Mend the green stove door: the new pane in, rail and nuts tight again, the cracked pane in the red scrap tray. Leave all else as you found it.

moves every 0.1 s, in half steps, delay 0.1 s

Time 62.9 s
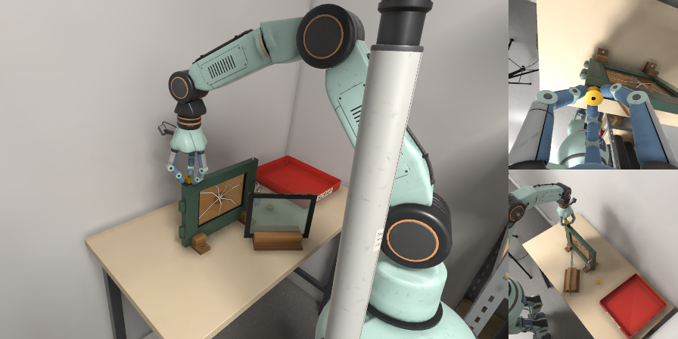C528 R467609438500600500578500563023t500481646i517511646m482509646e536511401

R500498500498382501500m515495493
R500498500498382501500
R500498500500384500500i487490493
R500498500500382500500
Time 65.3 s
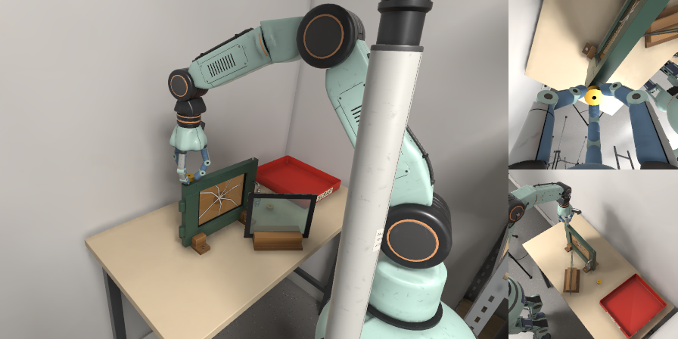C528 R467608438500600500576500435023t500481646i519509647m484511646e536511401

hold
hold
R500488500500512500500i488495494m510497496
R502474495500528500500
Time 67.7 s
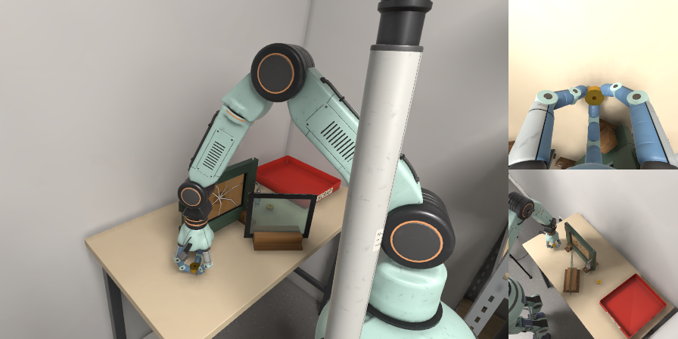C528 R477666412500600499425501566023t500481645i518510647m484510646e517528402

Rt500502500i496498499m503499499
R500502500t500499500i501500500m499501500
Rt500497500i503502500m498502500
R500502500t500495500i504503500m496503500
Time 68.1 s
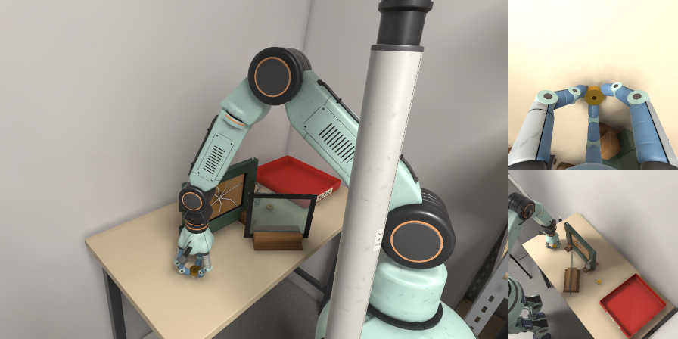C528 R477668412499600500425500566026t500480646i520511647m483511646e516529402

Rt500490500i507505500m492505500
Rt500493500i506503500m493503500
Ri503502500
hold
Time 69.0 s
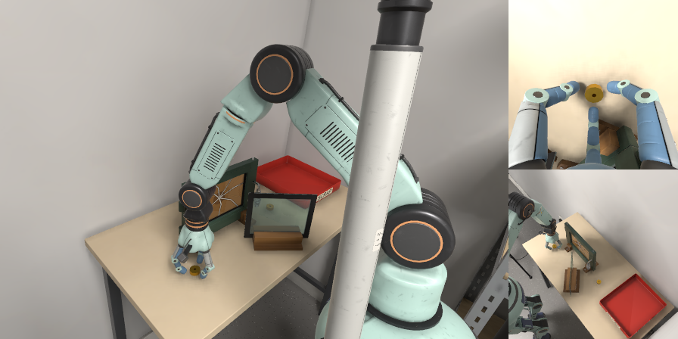C528 R477666412500600500425500566050t500467647i528517647m472517647e517527401

R498404501
R500388500
R501384502
R502386508499502498500
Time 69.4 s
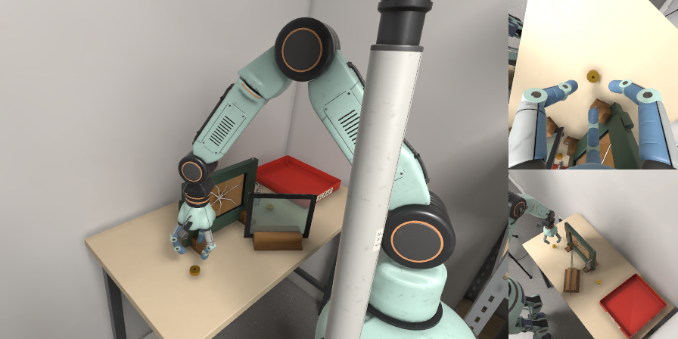C528 R477645412499600500425499566053t500465647i530518647m470517647e528515397

R503388521
R505390534
R511402553
R516416574
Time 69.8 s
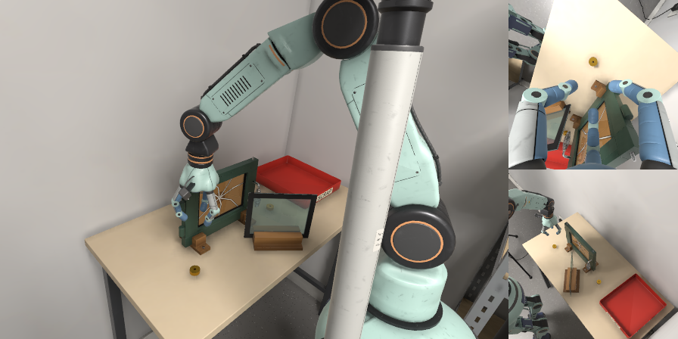C528 R478620416499600500426500567054t500465647i530518647m470517647e542504393

R519442592
R522466605502502499500
R526486612
R526498612
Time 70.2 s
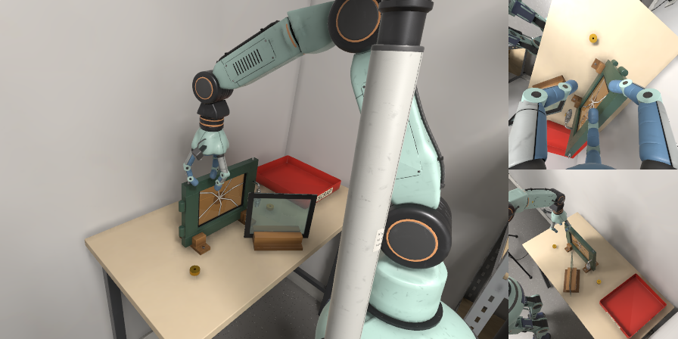C528 R482606435500600500426500567054t500465647i530518647m470517647e547503397

R523502604
R519504588
R514512563
R509522536500502500500
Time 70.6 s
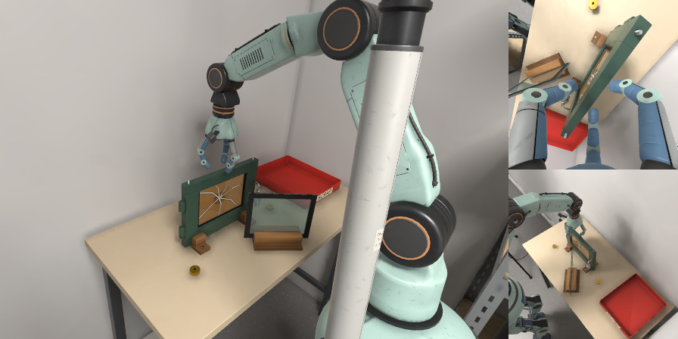C528 R487606458500600500426500568054t500465647i530518647m470517647e546508407

R504534516
R502542503
R500534500
R499524498
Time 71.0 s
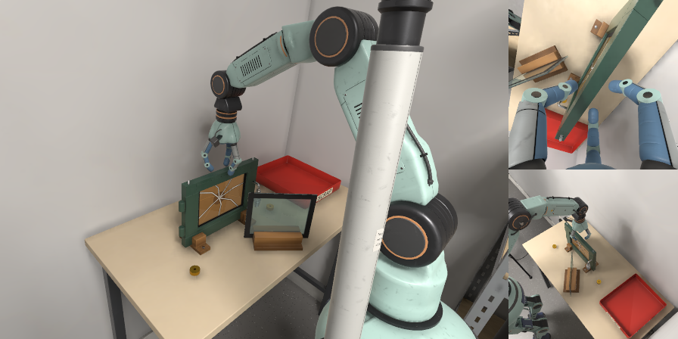C528 R488613463500600499427500568054t500465647i530518647m470517647e544511411

R500514500
Rt500507500i495496500m505497500
R500500500t500513500i489493500m510494500
Rt500513500i489493500m510494500
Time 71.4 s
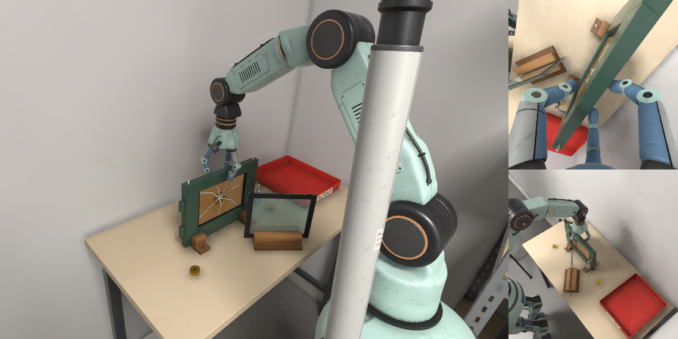C528 R488617463500600500427500568052t500466647i529517647m471517647e543512412

Rt500512500i489494500m510494500
Rt500503500i497498500m505497500
Rt500500499i501500499m505497500
Rt500511495i489492494m510493495
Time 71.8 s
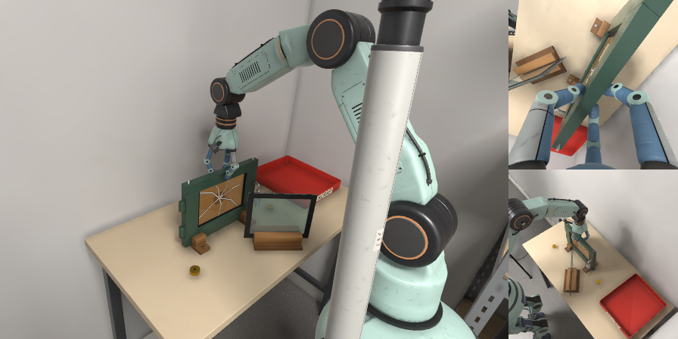C528 R488616463500600500427500568029t500477648i519512648m481512647e543512412

Rt500527487i471482481m526483482
Rt500538476i460476466m536477467
R500500500t500539474i468476470m531476470
Rt500535478i480477480m521478480
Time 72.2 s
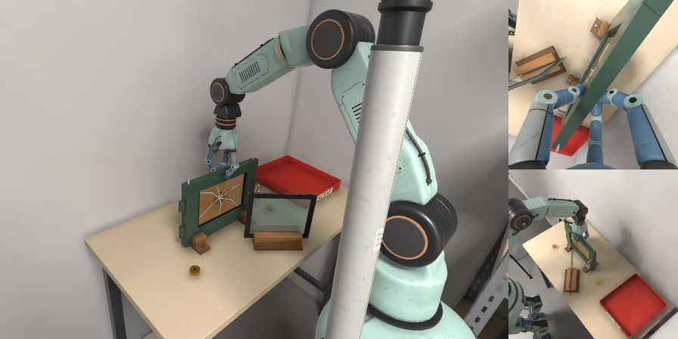C528 R488617463500600500427500568014t500479647i505510642m494510642e543512412

Rt500533480i484477483m518478483
Rt500532481i486477485m515478485
Rt500531482i488478486m513479486
Rt500530483i490478488m511479488
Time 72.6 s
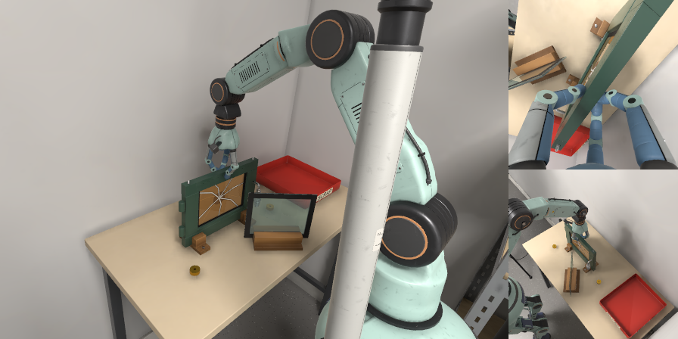C528 R488617463500600500427500568014t500479647i505510642m494510642e543512412

Rt500528485i492479490m509480490
R502496499i493479491m507480491
R502494499i495479491m506480491
R502488499t500527485i496479492m505480491
R501482497t500527486i498480493m503481493
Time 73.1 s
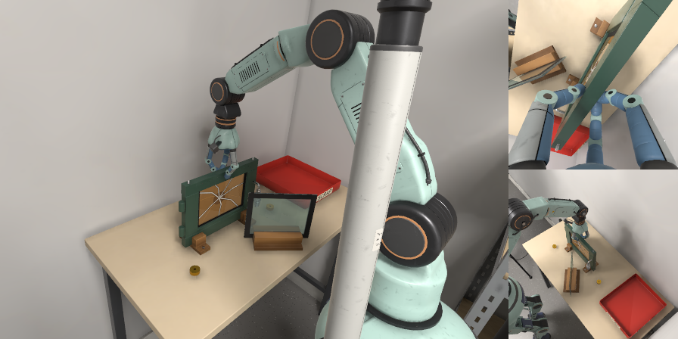C528 R488616463500600500427500568014t500478647i505510643m493510643e543512412

R500472500t500527486i500480494m502482494
R500458500t500526486i501481495m500482495
R500432500t500526487i502483496m499483496
R497418502t500525487i503484496m498484496
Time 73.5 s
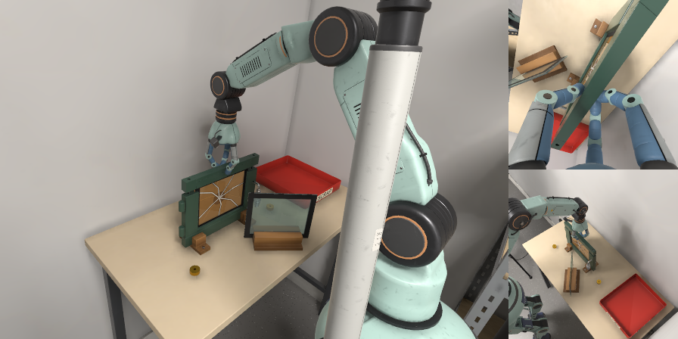C528 R488611463500600500427500568014t500477648i506508643m492509643e544511411

R485428515t500524488i503485497m497485497
R467448532t500523488i503486497m496487497
R444470552t500523489i503487498m496488498
R430492564
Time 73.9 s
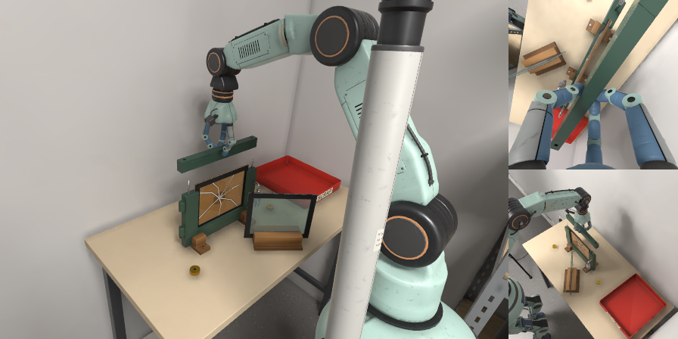C528 R483598468500600500427500568015t500476648i507508643m491508643e544510410

R430514567t500525488i502486497m499487497
R436534561i499485495m502486495
R449576549t500509497i485496492m514497493
R463604537t500489506i505507503m497510504
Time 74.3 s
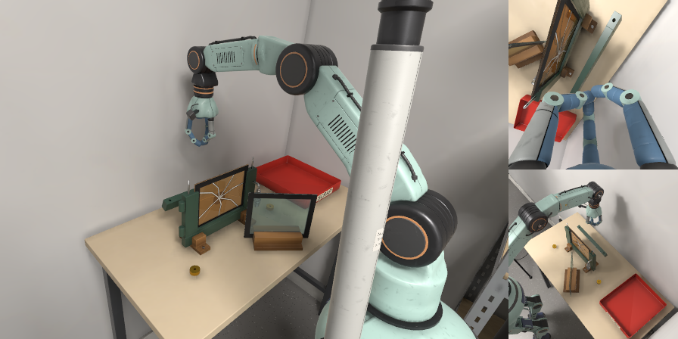C528 R468603482500600499427501568004t500494640i511499643m488498642e531528422

R476606523i506507504
R486606512t500489505i505507503m495506504
R492598507m498503502
R497556504
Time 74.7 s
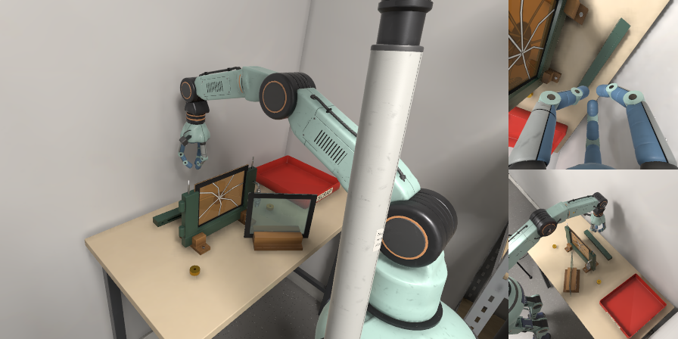C528 R463626486500600499427501568017t500484646i515507646m485507646e524545428

R500518500
hold
hold
hold
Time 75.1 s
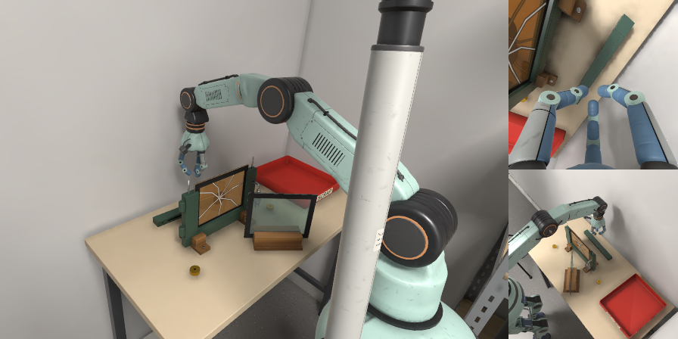C528 R463631486500600500427500568018t500483646i515508646m485508647e523548429

R498512501t500489500i509506500m490506500
R499522503t500477500i520512500m480512500
R497530504
R497536504500502500500
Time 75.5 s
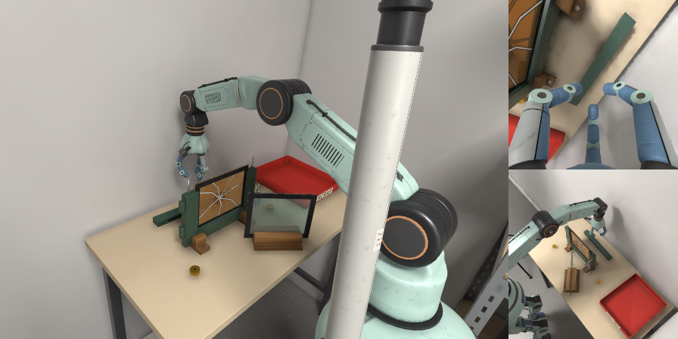C528 R463634487500600500427500568046t500468647i526515647m474515647e523549429

R497538502
R499536503
R497536504
R497536504500502500500
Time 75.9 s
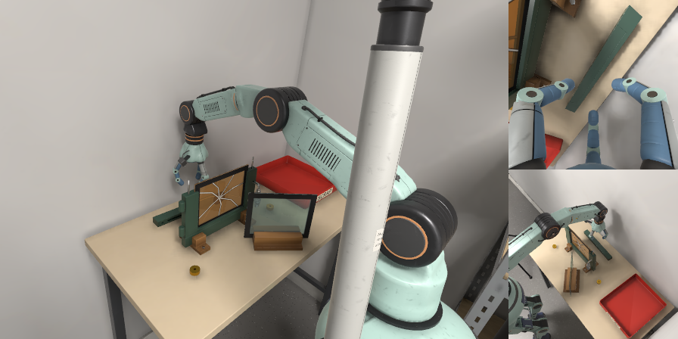C528 R462642488500600500428500569064t500460647i535520646m466520647e522554430

R497538502
R497538502
R497536504
R497536504501502502500
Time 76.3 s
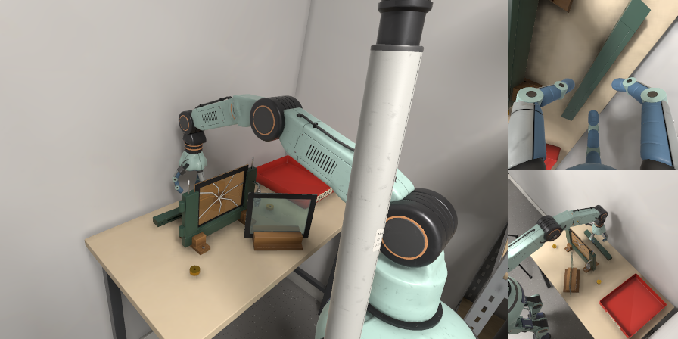C528 R461651488500600499428501570064t500460647i535520646m465520647e520560432

R497536504
R497536504
R499538503
R498538501502502499500
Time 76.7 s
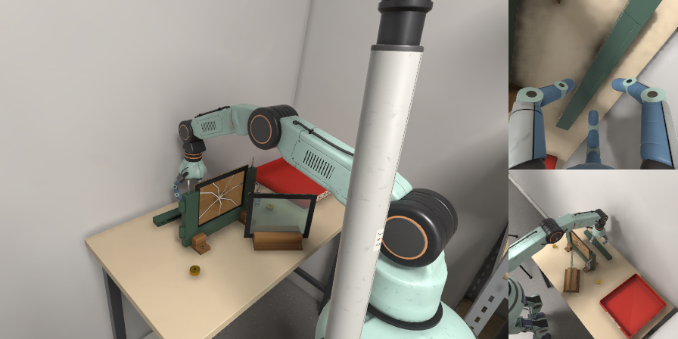C528 R461659489500600500429500570064t500460647i535520646m465520647e519566433

R498538501
R500536500500500500500
R500530500
R500522500
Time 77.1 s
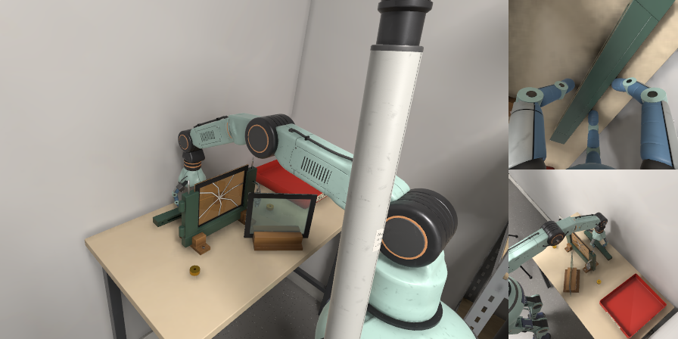C528 R461667489500600500429500571064t500460647i535520646m465520647e519572433

R500510500
hold
hold
Rt500506500i495497500m505497500
R500504500t500512500i490494500m510494500
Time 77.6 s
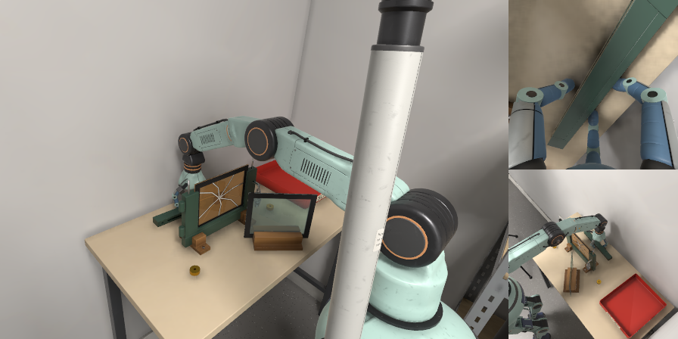C528 R461669489500600500429500571064t500460647i535520646m466520646e518574433

Rt500512500i490494500
Rt500511500i490494500m510494500
Rt500506498i494496498m506496498
hold
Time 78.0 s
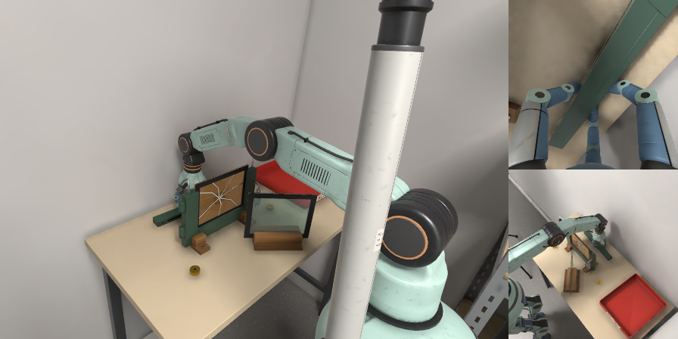C528 R461668489500600500429500571045t500470647i526516647m474516647e518574433

hold
Rm501497499
hold
Ri499496499
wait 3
R500500500
Rt500506498i499495499m500496499
R499496498
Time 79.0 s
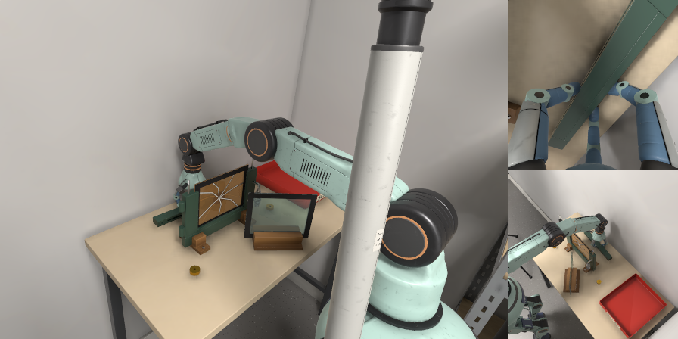C528 R461669489500600500429500571042t500470646i524516646m476515646e518575433

R499494498t500507498i498494499m501495499
R500490500t500509498i495492498m505493498
R502486499
R502482499t500511497i494490497m507492497
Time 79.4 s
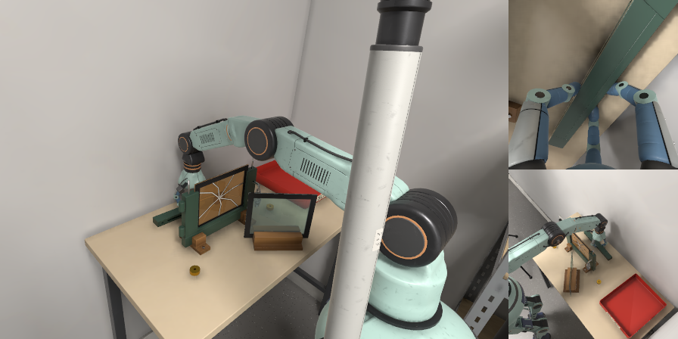C528 R460668489500600500429500571040t500471647i523515646m476515645e518574433

R500472500
R502460499t500514495i494490496m506491497
R503442498t500514495i490493495m509493496
R505426497t500516494i488492494m511492495
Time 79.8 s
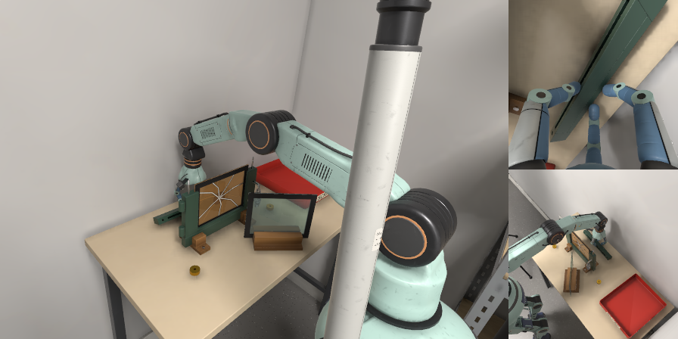C528 R461662489500600500429500571030t500473646i519510644m481510644e519569433

R507418496t500510497i489496496m510496496
R509416495t500507498i492496497m508496497
R509430495t500491505i510506507m491506506
R505464497
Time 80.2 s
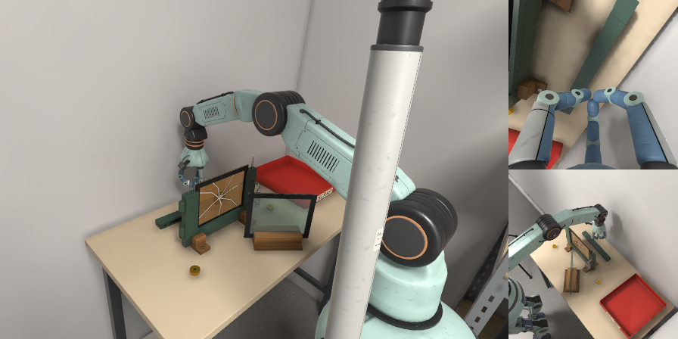C528 R462644488500600500429499571003t500488641i507504639m492504640e521556431

hold
Rt500497501
R500496500t500497500i504502500m496502501
R500486500t500498500
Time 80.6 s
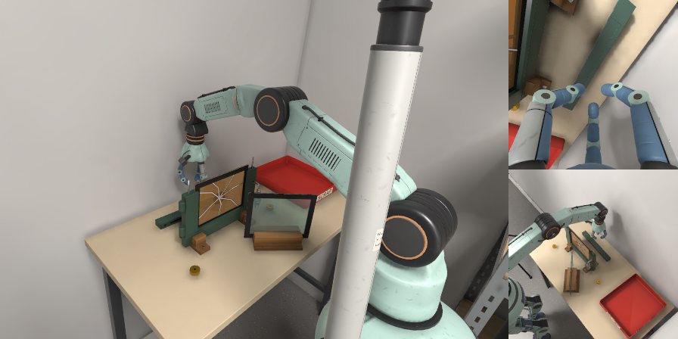C528 R463642488500600500429500571029t500477647i519511647m481512646e522553431

R502470499i502501500
R501448497m499500500
R506426494500498500500
R514408488
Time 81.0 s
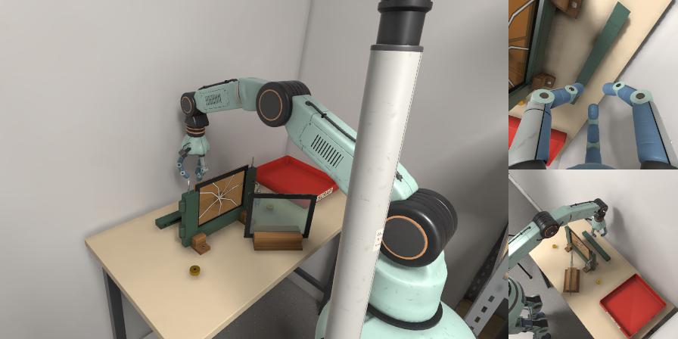C528 R463633488500600500429500570034t500475647i522513647m478513647e523550430

R524402477500498500500
R538410461
R553430448499498498500
R565460436499498498500
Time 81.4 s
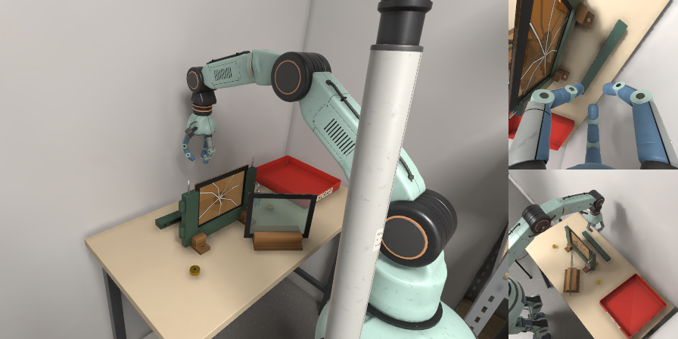C528 R470613481499600501428499569034t500475647i522513647m478512647e529533424

R570484429
R570496432
R557502446497498499500
R537514463
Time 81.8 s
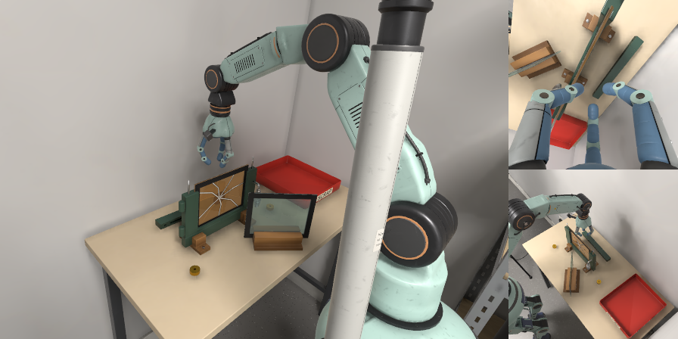C528 R485610467499600501427499569034t500475647i522513647m478512647e541514413

R521526479
R509538491
R502540499t500505500i495497500m505497500
R500534500
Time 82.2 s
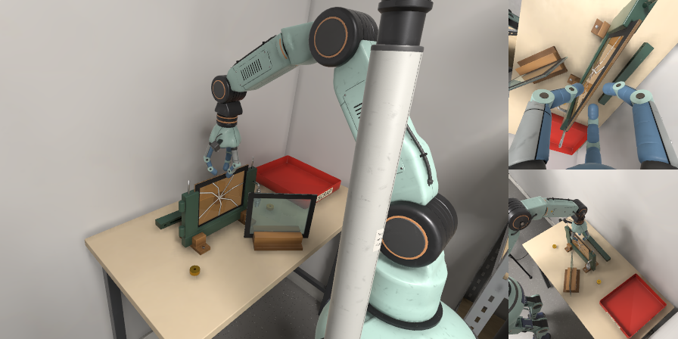C528 R489616462500600500427500568034t500475647i522513647m478512647e544511411

R500522500t500505500i495497500
R500510500t500505500i495497500m505497500
Rt500505500i495497500m505497500
Rt500505500i495497500m505497500
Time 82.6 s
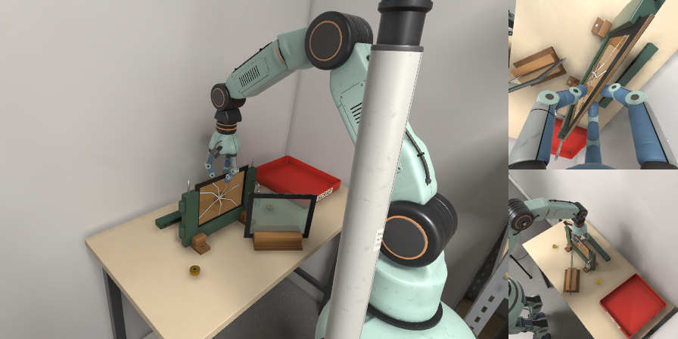C528 R489620463500600500427500568020t500482647i516509647m484509647e543513412

Rt500505500i495497500m505497500
Rt500505500i495497500m505497500
Rt500505500i495497500m505497500
Rt500501500i495497500m506497500
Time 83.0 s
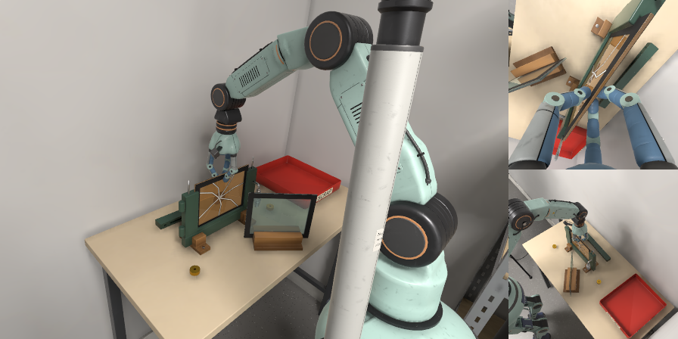C528 R489620463500600500427500568008t500488647i510506647m490506647e543513412

Ri499499499m506496499
Rt500507497i493495496m507495496
Rt500515492i485491489m514491489
Rt500521488i478486483m521487483
Rt500521488i478486483m521486483
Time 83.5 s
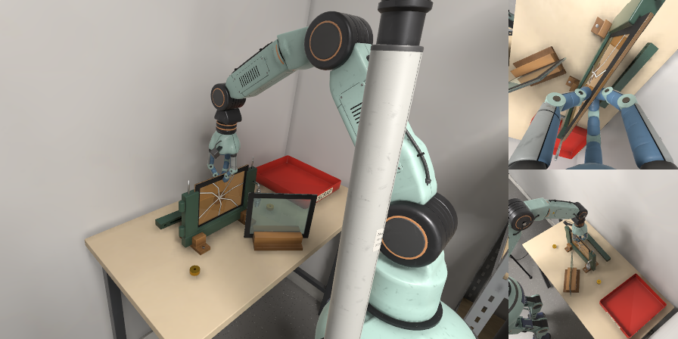C528 R489620463500600500427500568002t500489647i507505646m494504647e543513412

R500494500i478486483m520486483
R500482500
R500464500
R500436500t500519488m521486482
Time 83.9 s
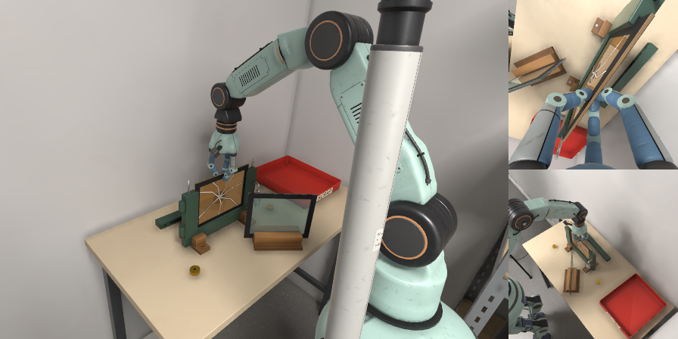C528 R489619463500600500427500568000t500490646i506504646m495504646e543512412

R500418500
R500410500
R500410500t500519489
R498410501
